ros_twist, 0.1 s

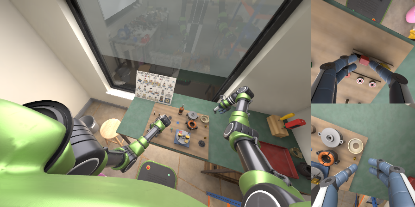R 669 -349 211, 1 -2 -100, 43 -90 2, 25, tips 0 -21 146, 12 20 147, -12 20 147. L 411 119 43, 1 -1 -100, -32 95 -1, 28, tips 0 23 145, 12 -22 146, -12 -22 146. Base. Camera 104 20 960, 54 17 -82, 29 -96 0

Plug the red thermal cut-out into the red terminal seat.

right_twist: {linear: {x: 0.000, y: 0.000, z: 0.000}, angular: {x: 0.00, y: 0.00, z: 0.00}}
right_gripper: {position: 0.025}
right_thumb: {thumb_x: 0.000, thumb_y: 0.000, thumb_z: 0.000}
right_index: {index_x: 0.000, index_y: 0.000, index_z: 0.000}
right_middle: {middle_x: 0.000, middle_y: 0.000, middle_z: 0.000}
left_twist: {linear: {x: 0.000, y: 0.000, z: 0.000}, angular: {x: 0.00, y: 0.00, z: 0.00}}
left_gripper: {position: 0.019}
left_thumb: {thumb_x: 0.000, thumb_y: -0.036, thumb_z: 0.000}
left_index: {index_x: 0.000, index_y: 0.027, index_z: 0.005}
left_middle: {middle_x: 0.000, middle_y: 0.000, middle_z: 0.000}
cmd_vel: {linear: {x: 0.000, y: 0.000}, angular: {z: 0.00}}
